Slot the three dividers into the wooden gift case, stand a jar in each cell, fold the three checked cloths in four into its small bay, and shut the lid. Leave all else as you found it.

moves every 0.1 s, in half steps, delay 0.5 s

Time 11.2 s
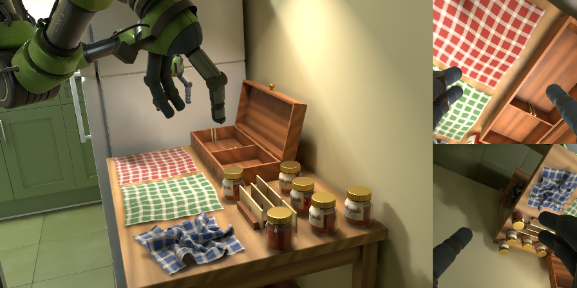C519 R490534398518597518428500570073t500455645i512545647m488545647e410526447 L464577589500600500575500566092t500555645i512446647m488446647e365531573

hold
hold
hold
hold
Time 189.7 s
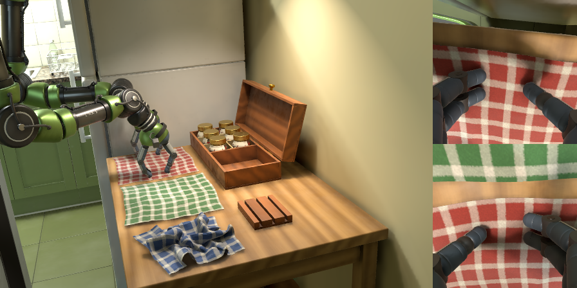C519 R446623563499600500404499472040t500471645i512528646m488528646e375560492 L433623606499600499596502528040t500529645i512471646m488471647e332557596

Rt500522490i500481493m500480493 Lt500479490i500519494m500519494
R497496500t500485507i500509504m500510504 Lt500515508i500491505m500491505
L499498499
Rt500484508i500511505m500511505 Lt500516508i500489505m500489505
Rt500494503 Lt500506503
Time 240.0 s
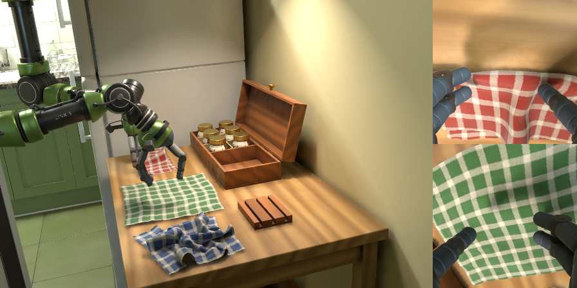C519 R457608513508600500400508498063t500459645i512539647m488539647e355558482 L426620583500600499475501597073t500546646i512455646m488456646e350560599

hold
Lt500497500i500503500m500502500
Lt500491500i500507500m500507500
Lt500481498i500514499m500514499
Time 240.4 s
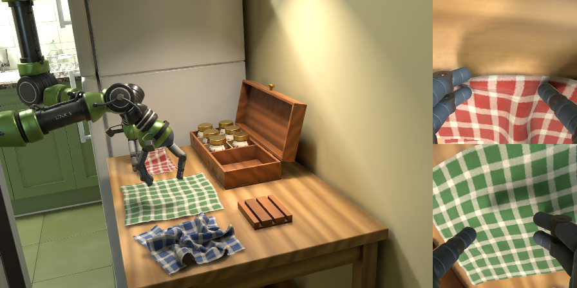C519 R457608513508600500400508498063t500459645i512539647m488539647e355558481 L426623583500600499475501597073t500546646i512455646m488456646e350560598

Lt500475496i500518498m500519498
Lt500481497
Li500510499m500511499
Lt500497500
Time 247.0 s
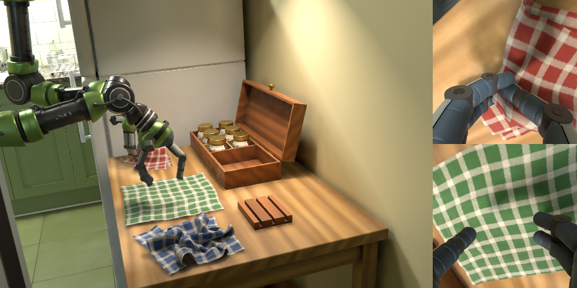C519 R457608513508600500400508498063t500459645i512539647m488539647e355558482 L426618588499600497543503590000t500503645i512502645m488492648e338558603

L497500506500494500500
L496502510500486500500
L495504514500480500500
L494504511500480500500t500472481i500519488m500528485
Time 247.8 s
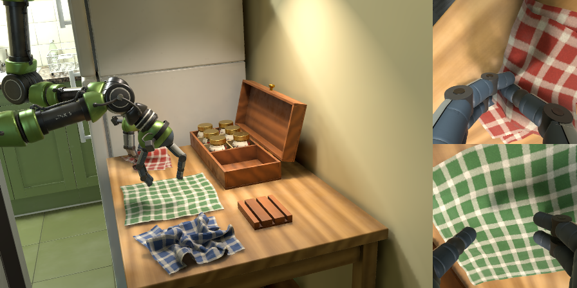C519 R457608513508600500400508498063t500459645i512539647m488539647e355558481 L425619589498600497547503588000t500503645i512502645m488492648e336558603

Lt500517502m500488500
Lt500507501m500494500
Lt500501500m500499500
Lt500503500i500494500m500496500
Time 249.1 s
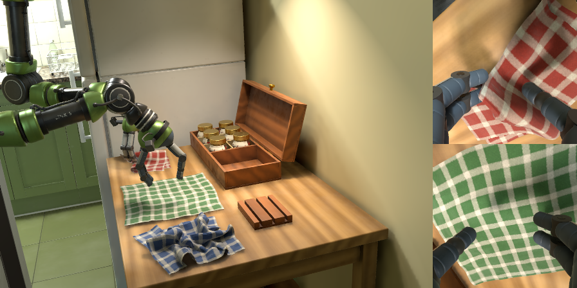C519 R457608513508600500400508498063t500459645i512539647m488539647e355558481 L425620591499600497540503592038t500528645i512473646m488473646e337558603

L497476500503484500500t500504500i500496500m500496500
L500470500504480499500t500509500i500491500m500491500
L500470500504478499500t500503500i500496500m500496500
L503474500504476499500t500507500i500492500m500492500
L507478501501474499500t500504500i500496500m500496500
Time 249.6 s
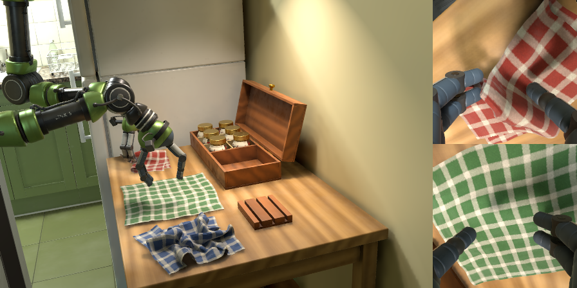C519 R457608513508600500400508498063t500459645i512539647m488539647e355558481 L425619591499600497538503592048t500533645i512468646m488468646e337558603

L514484503500472500500t500506500i500494500m500494500
L520488505500470500500m500497500
L523492505499468501500t500505500i500495500m500495500
L524494507499466501500
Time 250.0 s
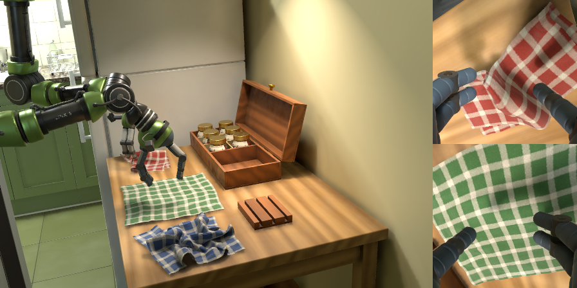C519 R457608513508600500400508498063t500459645i512539647m488539647e355558481 L425615591500600499528501596062t500540646i512461646m488461646e338558602

L524496507499468501500t500503500i500497500m500496500
L521496507499470499500t500502500i500498500
L517498505499476499500
L511498503499484499500
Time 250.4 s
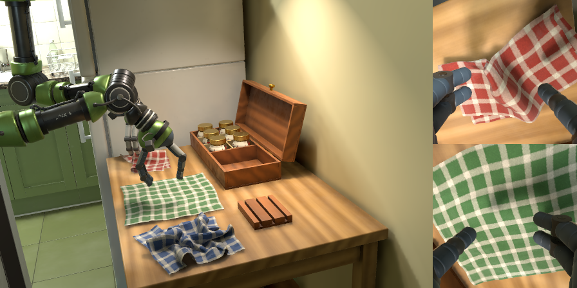C519 R457608513508600500400508498063t500459645i512539647m488539647e355558481 L427612591500600500513500599074t500546646i512455647m488455646e342559601

L504498501500490500500
hold
hold
hold
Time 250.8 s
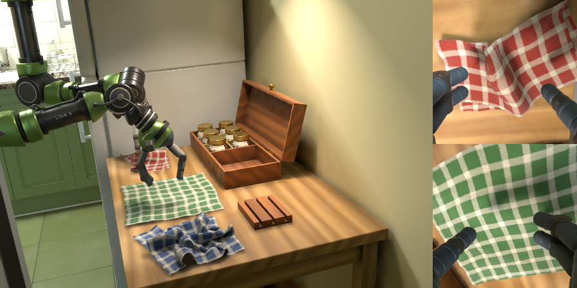C519 R458608513508600500400508498063t500459645i512539647m488539647e355558481 L432612592500600499494501600081t500549646i512452647m488451647e349560598

L497504500m500501500
L496510501500498500500t500494500i500505500m500505500
L492518503500494500500t500497500i500503500m500504500
L490524504500490500500t500495500i500505500m500505500
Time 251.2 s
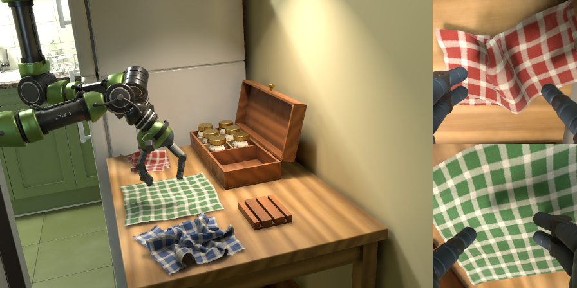C519 R457608513508600500400508498063t500459645i512539647m488539647e355558481 L433611593501600499488501599081t500550646i512452647m488451647e351560598

L489526506500488500500t500495500i500504500m500504500
L489528506500488500500t500486499i500511500m500511500
L490524504500490500500t500497500i500502500m500503500
L493522501500492500500t500493499i500507499m500507499
L496518501500494500500t500505500i500498500m500497500
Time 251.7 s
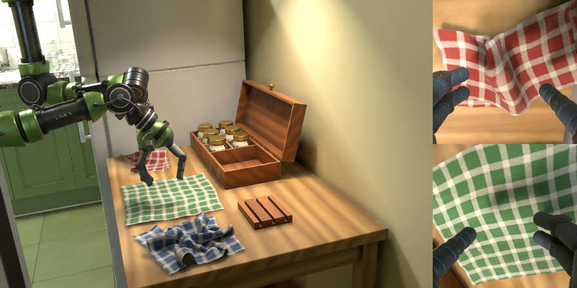C519 R457608513508600500400508498063t500459645i512539647m488539647e355558482 L433613593500600499487501599075t500546646i512454647m488454646e351560598

L497518500500494500500t500503500m500498500
L497516500500494500500
L499516499500494500500i500499500
L499514499500494500500
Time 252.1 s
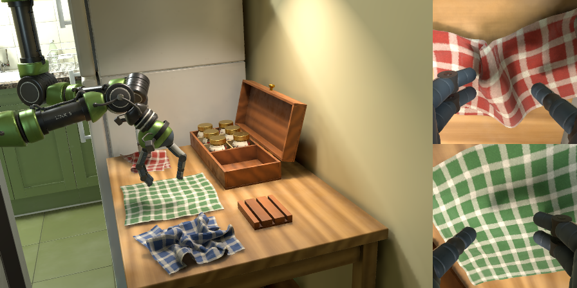C519 R457608513508600500400508498063t500459645i512539647m488539647e355558481 L431617594500600499481501598059t500537645i512461647m488462647e350560598

L497514500500494500500
L497512500
L497510500
hold
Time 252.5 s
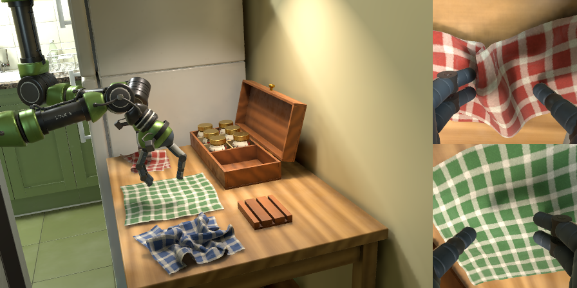C519 R457608513508600500400508498063t500459645i512539647m488539647e355558481 L431621594500600499477501597063t500541645i512460647m488460646e351560598

hold
hold
Lt500495500i500504500m500504500
L497504500499498499500t500484498i500512499m500512499
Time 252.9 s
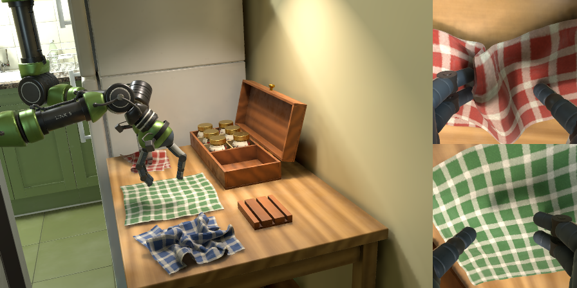C519 R457608513508600500400508498063t500459645i512539647m488539647e355558481 L431623594500600499474501597063t500541645i512460647m488460646e352560598

Lt500473494i500521497m500521497
Lt500468490i500526494m500526494
Lt500475491i500522494m500522494
Lt500514505i500492503m500492503
Li500485505m500485505
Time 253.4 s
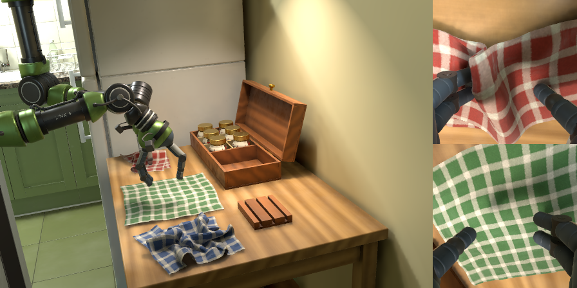C519 R457608513508600500400508498063t500459645i512539647m488539647e355558481 L431623594500600499474501596063t500541645i512461646m488461646e352560598

Lt500520508i500488505m500488505
Li500494502m500494502
Lt500500502i500501501m500501501
Lt500492498i500507498m500507498
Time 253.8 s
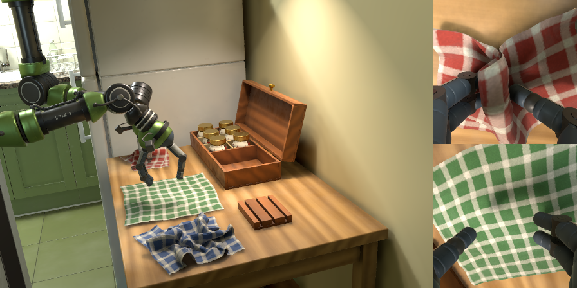C519 R457608513508600500400508498063t500459645i512539647m488539647e355558481 L431624594501600499473502596006t500509637i512486642m488486642e351560598

L499504501497502500500t500481494i500515496m500516496
Lt500478491i500518494m500518494
Lt500488496i500511497m500511497
Lt500498501i500503500m500503500
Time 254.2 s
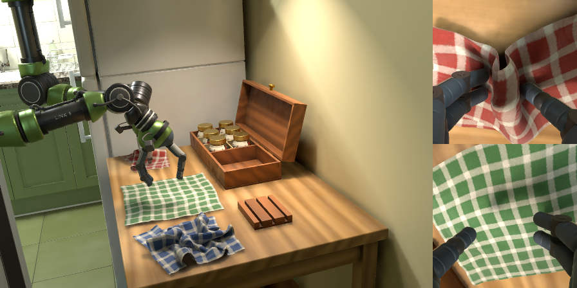C519 R457608513508600500400508498063t500459645i512539647m488539647e355558481 L431623594501600499473502596035t500527645i512474646m488474647e351560598

Lt500504504i500498502m500498502
Lt500505504i500498503m500498503
Lt500505503i500498502m500498502
hold
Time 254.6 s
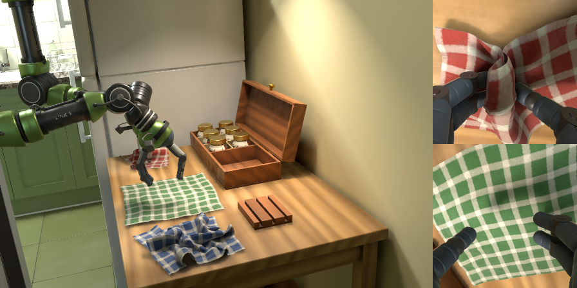C519 R457608513508600500400508498063t500459645i512539647m488539647e355558481 L431624594501600498473502596007t500511640i512486643m488487643e351560598

Li500499501
Lt500503501i500498501m500498501
L497498500506500503500t500505501i500496501m500496501
L499492499511500503500t500505502i500496501
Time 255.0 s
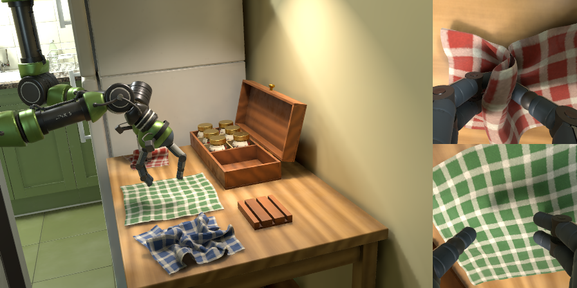C519 R457608513508600500400508498063t500459645i512539647m488539647e355558481 L431624594501600498474503596006t500511643i512488644m488488645e351560598

L497488500513500504500t500513502i500487501m500487501
L496488504t500520501i500479501m500479501
L496490510t500518501
L493492513t500512500m500488500
L495494514t500505500
L495498514
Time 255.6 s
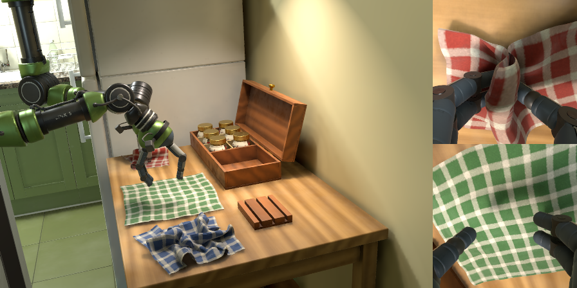C519 R457608513508600500400508498063t500459645i512539647m488539647e355558481 L431623594500600500474500596013t500516644i512486646m488486646e352560597

L496498513
L494500511
L494500509497500497500
L494500509494500497500
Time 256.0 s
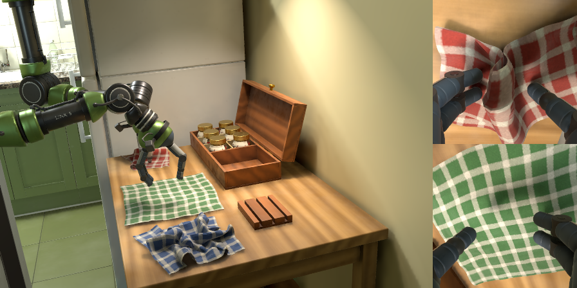C519 R457608513508600500400508498063t500459645i512539647m488539647e355558481 L430622595499600504474496596052t500535646i512466647m488466647e352560597

L496504507490500496500
L497506506487500496500
L499510501
L499512501
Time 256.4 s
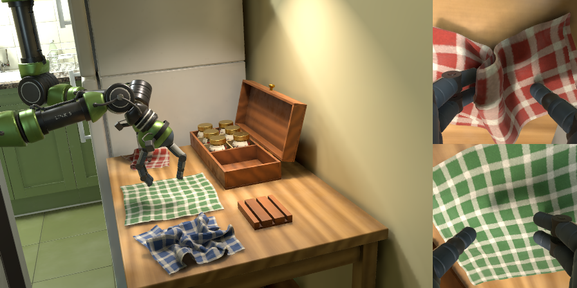C519 R457608513508600500400508498063t500459645i512539647m488539647e355558482 L430621597499600504474496596055t500537646i512465647m488465647e351560598

L499510499
hold
hold
L497506500
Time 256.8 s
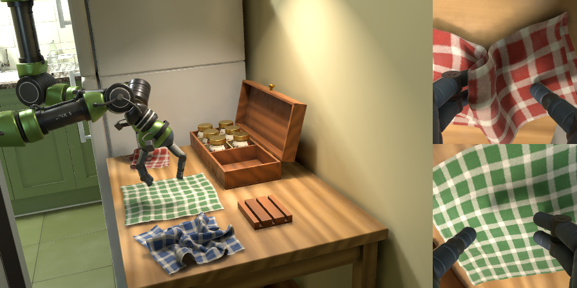C519 R457608513508600500400508498063t500459645i512539647m488539647e355558481 L429622598501600499474501596055t500537646i512465647m488464647e349560598

hold
hold
L497506497497500500500t500497500i500502500m500502500
L499506496t500489498i500509499m500509499
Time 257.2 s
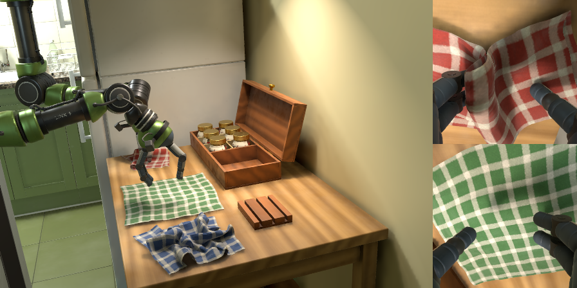C519 R457608513508600500400508498063t500459645i512539647m488539647e355558482 L429623598501600497473503596055t500537645i512465647m488464647e349560598

L499506493t500478495i500517497m500517497
L500506492496500499500t500468489i500525493m500525493
Lt500475491i500521494m500521494
L500500494t500487496i500513497m500513497
L500498494t500501502i500501501m500501501
L500498494t500512507i500491504m500491504
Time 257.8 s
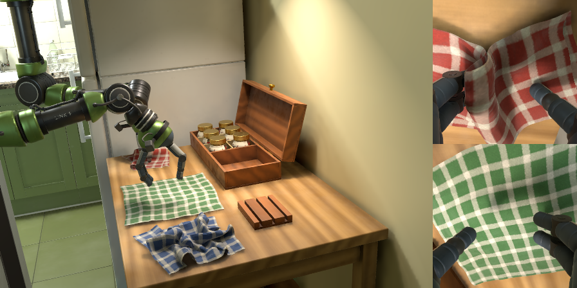C519 R457608513508600500400508498063t500459645i512539647m488539647e355558482 L429623598501600497473503596051t500535645i512467646m488467646e349560598

L501498493t500519508i500486505m500486505
L500500494i500489504m500489504
L500500494t500514504i500493502
L500504494t500506502i500499500m500499500
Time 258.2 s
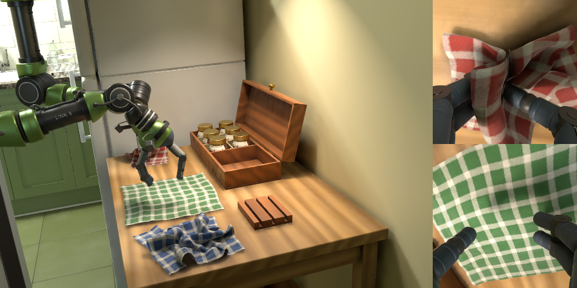C519 R458608513508600500400508498063t500459645i512539647m488539647e355558482 L430624597501600496473504596000t500506637i512489641m488489641e349560598

L500504494t500497500i500505499m500505499
L499504493497500500500t500488497i500511497m500511497
L500504492t500478491i500518494m500518494
L501504490t500475488i500521492m500520492
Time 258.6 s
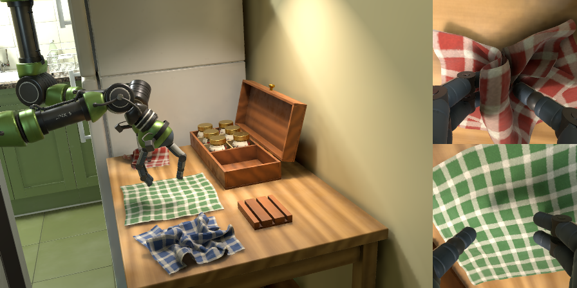C519 R457608513508600500400508498063t500459645i512539647m488539647e355558481 L430623596502600496474505596024t500519643i512478646m488478646e350560598

Lt500480490i500517493m500517493
L499498496497500500500t500485493i500515495m500514495
hold
L497500500499500499500t500485492i500515494m500515494
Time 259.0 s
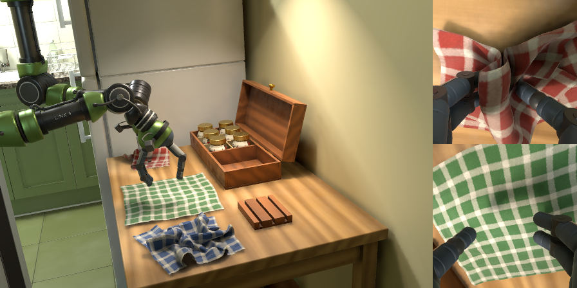C519 R457608513508600500400508498063t500459645i512539647m488539647e355558481 L430623595502600496473504596020t500518644i512481646m488481646e350560598

Lt500483492i500516493
hold
Lt500483491m500516493
Lt500483491
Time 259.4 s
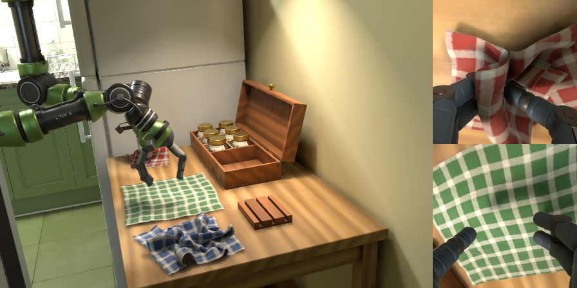C519 R457608513508600500400508498063t500459645i512539647m488539647e355558482 L431624594502600495474506596000t500506639i512490643m488490643e350560598

Li500517492
Lt500482490
hold
hold
L499498499500502500500m500517492
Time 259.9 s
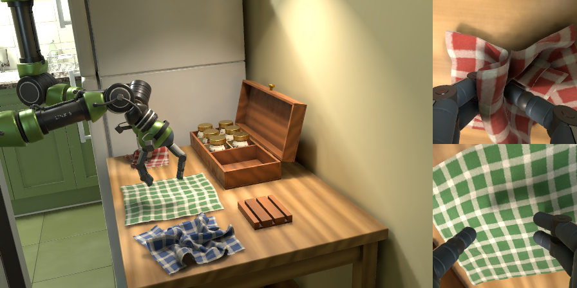C519 R457608513508600500400508498063t500459645i512539647m488539647e355558482 L431624594502600494474506596000t500506640i512490644m488490644e350560598

L497496497501504501500
L497492494504508501500
L499490493507512501500
L497486492508516500500
L497486492508520500500
L493488490507524501500
L491492489504528501500
L490496487503532500500
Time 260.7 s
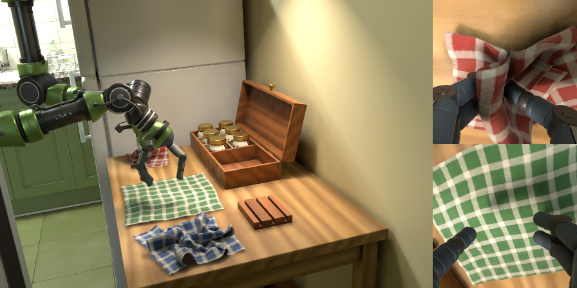C519 R457608513508600500400508498063t500459645i512539647m488539647e355558481 L431623593501600495476505597000t500506640i512490644m488491644e350560598

L489498489500534500500
L487498487500534500500
L487498487500536500500
L487498487500536500500
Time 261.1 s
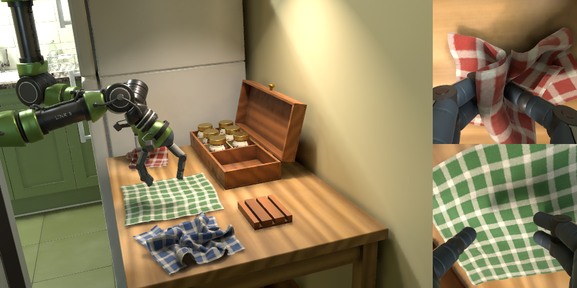C519 R457608513508600500400508498063t500459645i512539647m488539647e355558481 L430621592500600500487500599000t500506640i512490644m488491644e349560598

L487498487500536500500
L490498487500536500500
L490498487500534500500
L490498487500536500500
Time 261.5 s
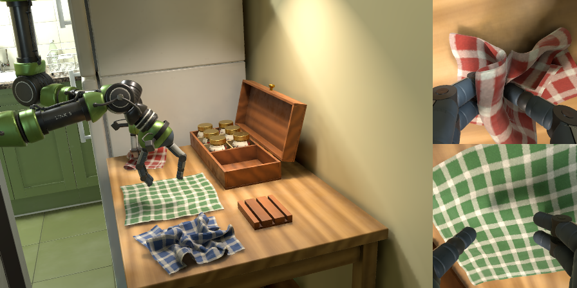C519 R457608513508600500400508498063t500459645i512539647m488539647e355558481 L429621590500600500506500600000t500506640i512490644m488491644e346559600

L487498487500536500500
L487500487500536497500
L489500486500536497500
L489500486499534499500
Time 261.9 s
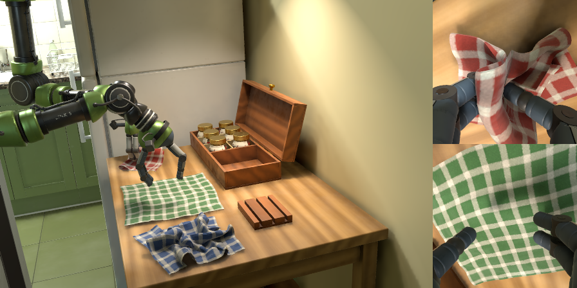C519 R457608513508600500400508498063t500459645i512539647m488539647e355558482 L427621588500600500527500596000t500506640i512490644m488491644e342559601

L487498487500534500500
L484498487500536500500
L481500487500536500500
L480502486500536500500
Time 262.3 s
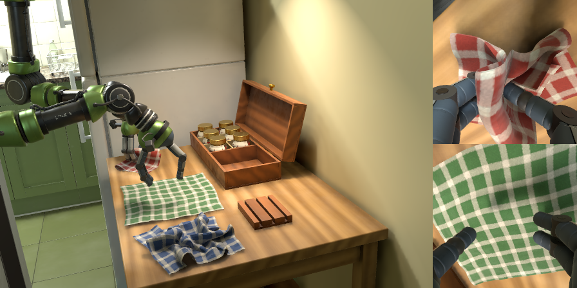C519 R457608513508600500400508498063t500459645i512539647m488539647e355558482 L425621586500600500546500589000t500506640i512490644m488491644e339558603

L479502488500536500500
L479504488500536500500
L479502488500536500500
L477504486500534500500
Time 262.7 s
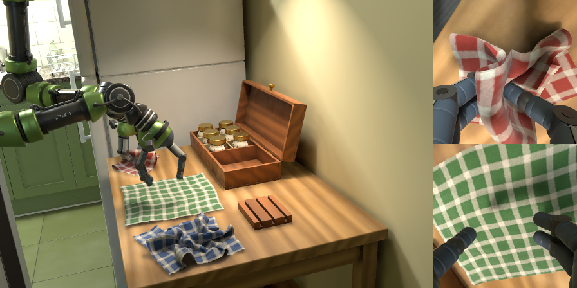C519 R457608513508600500400508498063t500459645i512539647m488539647e355558482 L423621584500600500562499578000t500506640i512490644m488491644e335557606

L477502486500534500500i500518492
L476504488500534500500
L477502486499536499500
L479502488499534499500
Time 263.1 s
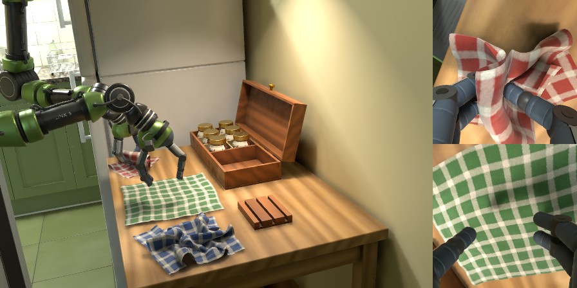C519 R457608513508600500400508498063t500459645i512539647m488539647e355558482 L420621582500600501577500564000t500506640i512490644m488491644e331556609

L479502488499532499500
L484502490500526500500
L487502493500520500500
hold
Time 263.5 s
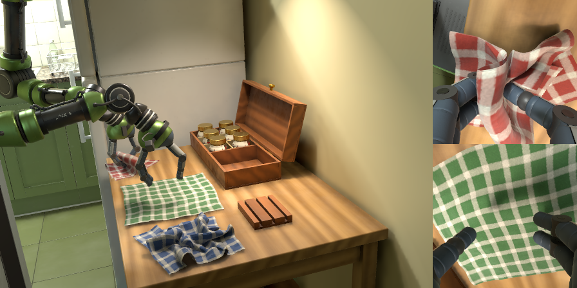C519 R457608513508600500400508498063t500459645i512539647m488539647e355558482 L417622580500600501588499548000t500506640i512490644m488491644e327555612

hold
hold
hold
L496504499499500504500
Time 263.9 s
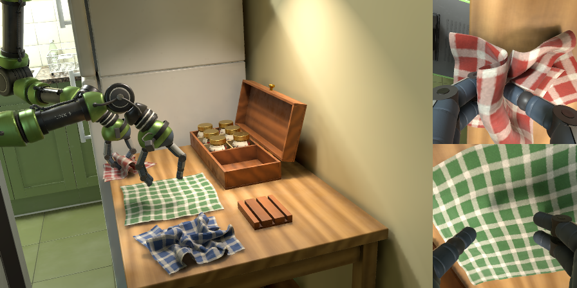C519 R457608513508600500400508498063t500459645i512539647m488539647e355558482 L414622578501600500595499532000t500506640i512491644m488491644e323553615

L494508497499500507500
L494510497497500509500
L496508499t500484492i500516493m500515494
Lt500488494i500513494m500513495
L499504501t500489496i500512495m500511496
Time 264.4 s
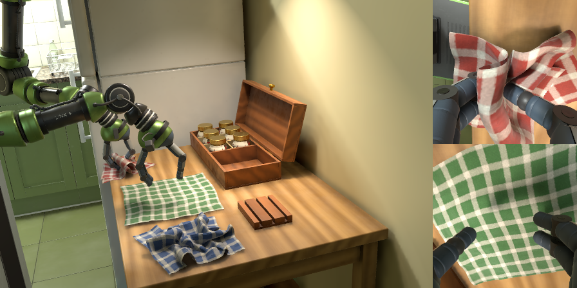C519 R457608513508600500400508498063t500459645i512539647m488539647e355558481 L413622577501600500596499528000t500506640i512491644m488491644e323552615

Lt500494498i500508497m500507497
L500502500t500505502i500498500m500498500
L500502500t500513504i500492501m500492501
L501502501501500499500t500513505i500491502m500492502
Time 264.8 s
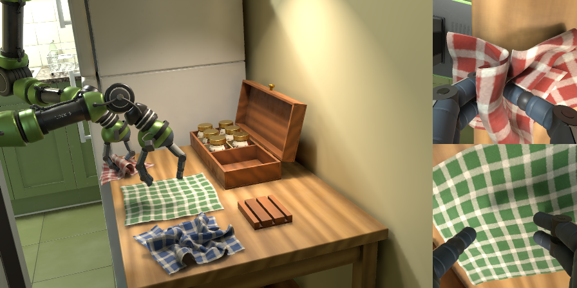C519 R457608513508600500400508498063t500459645i512539647m488539647e355558482 L413623577497600499596503528000t500506640i512490645m488490644e323553614

Lt500516504i500487502m500490502
L501502501t500514503i500490502
L503504500t500517502i500488501m500491501
L504504501m500495500
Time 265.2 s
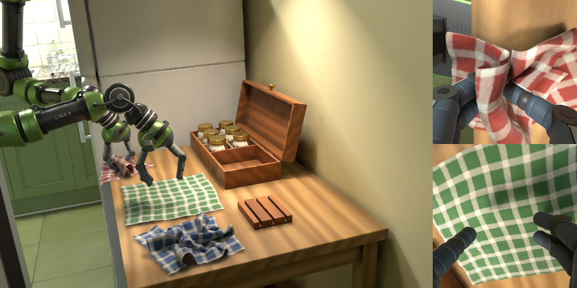C519 R457608513508600500400508498063t500459645i512539647m488539647e355558481 L413623577497600499596504528000t500507641i512490645m488490645e323553614

L507506501500500500500t500515501i500490500m500495500
L507506504t500514501i500495500m500496500
L507506504500500500500t500513500i500499499m500495500
L507506504t500512500i500499500m500494500
